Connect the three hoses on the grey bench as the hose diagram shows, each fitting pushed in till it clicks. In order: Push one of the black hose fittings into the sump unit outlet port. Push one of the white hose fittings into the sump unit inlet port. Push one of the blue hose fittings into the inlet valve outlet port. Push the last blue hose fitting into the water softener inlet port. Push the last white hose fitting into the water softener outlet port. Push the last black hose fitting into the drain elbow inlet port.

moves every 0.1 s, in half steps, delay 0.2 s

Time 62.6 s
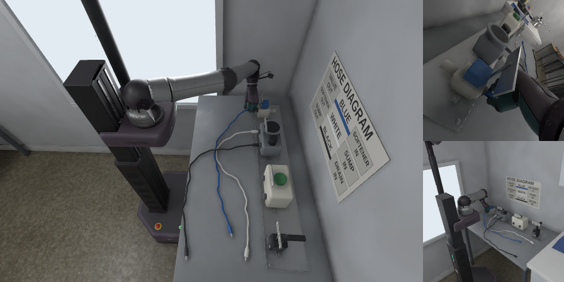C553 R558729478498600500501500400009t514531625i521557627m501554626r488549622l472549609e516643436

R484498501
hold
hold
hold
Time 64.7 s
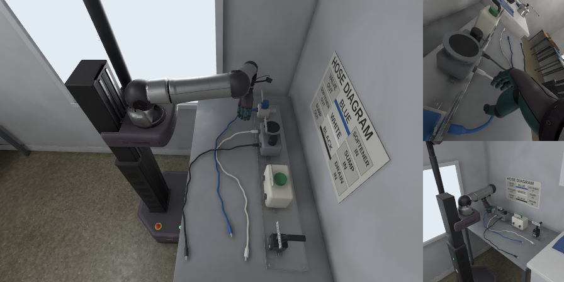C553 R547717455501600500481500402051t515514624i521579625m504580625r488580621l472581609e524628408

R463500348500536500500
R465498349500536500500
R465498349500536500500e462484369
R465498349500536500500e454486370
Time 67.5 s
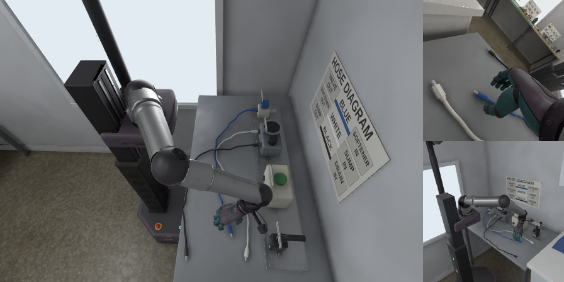C553 R517730315501600499403501477051t515514624i521579625m504580625r488580621l472581609e475623323

hold
R499498504
hold
R499498504
R499498504
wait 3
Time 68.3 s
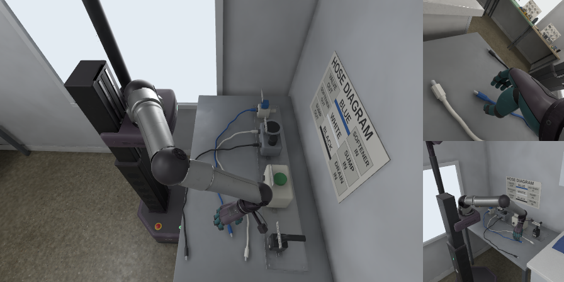C553 R517730315501600499403501477051t515514624i521579625m504580625r488580621l472581609e475622323

R499510502t500505500i500495500m500496500r500495500l500494500
R500522500499500502500
R500538500t500505500i500495500m500496500r500495500l500495500
R503546500t500504500i500495500m500496500r500495500l500495500e510544503
R500546500t500504500i500495500m500496500r500495500l500494500e510542503
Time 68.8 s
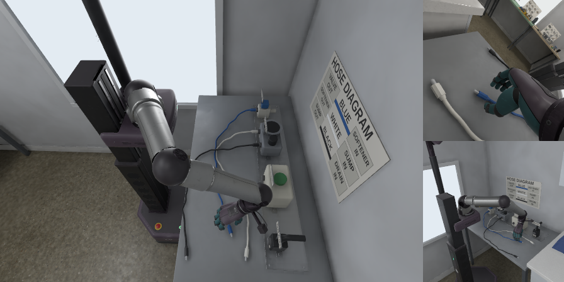C553 R517732315501600499403500477043t515518625i521575625m504576625r488576621l472576609e475623323

R500540500t500504500i500495500m500496500r500495500
Rt500504500i500495500m500496500r500495500l500495500
R499512502t500505500i500495500m500496500r500495500l500495500
Rt500505500i500495500m500496500r500495500l500495500
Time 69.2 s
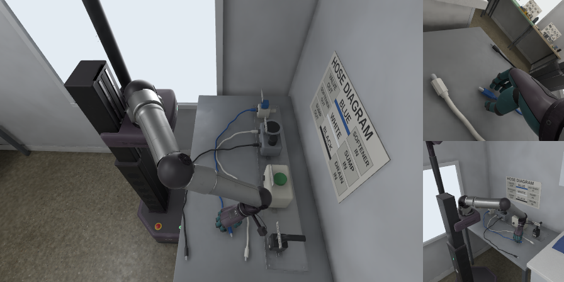C553 R517739315500600499403500477033t515522625i521569625m504572625r488570621l472570609e477629323

Rt500505500i500494500m499496501r500495500l501495500
R496502502t500506500i500494500m499496501r500495500l501495500
Rt500507500i500494500m500495500r500495500l500495500
Rt500507500i500494500m500494500r500495500l500495500
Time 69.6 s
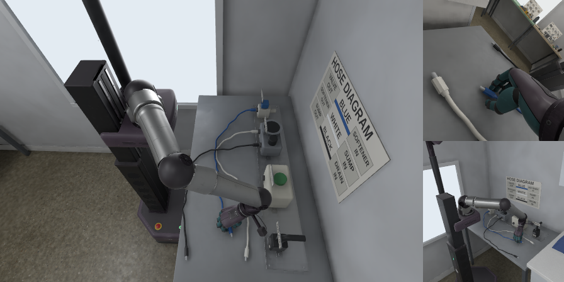C553 R518739315501600498403500477024t515525625i521563626m504567626r488564621l472564609e478630324

Rt500508500i500494500m500494500r500495500l500495500
Rt500509499m500495500r500495500l500495500
Rt500504498i500499499m500494499r500495500l500495500
Rm500494500r500495500l500496500
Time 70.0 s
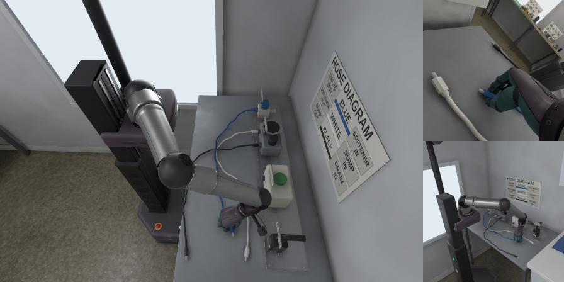C553 R518739315501600498403500477015t515529626i521557626m504560626r488558622l472558609e477630323

Rt500503499m500495500r500495500l500496500
Rt500512497i499494498m500499499l500499500
Rt502526492i499487496m501497497
Rt504538484i499481492m501493495
